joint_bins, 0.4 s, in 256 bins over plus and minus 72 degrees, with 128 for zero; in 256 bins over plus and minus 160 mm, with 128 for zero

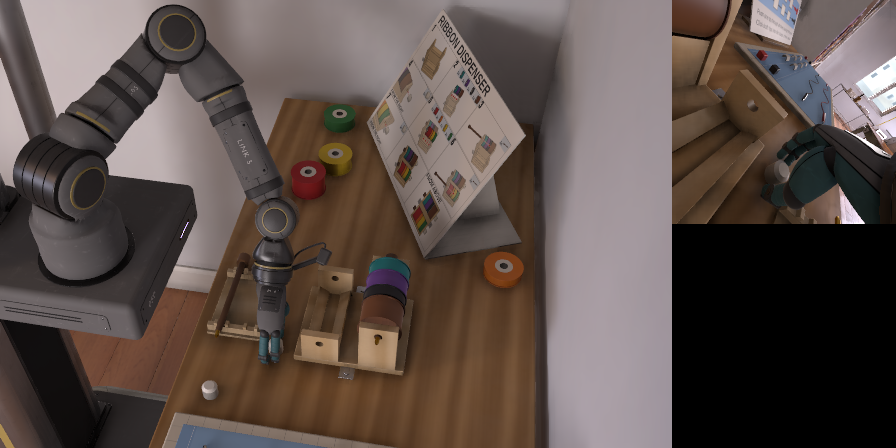R joints -69 61 -52 126 24 30 95, 365 -20 -1, 0 0 -100, 0 -100 0, 36, tips 13 15 104, 18 63 105, 3 64 105. Torso joints 574. Base. Camera 599 -746 1024, -13 70 -70, 98 18 0

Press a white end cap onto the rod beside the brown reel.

128 128 128 128 128 128 128 80 128 132 128 127 125 128 128 126 128 128 128 128 128
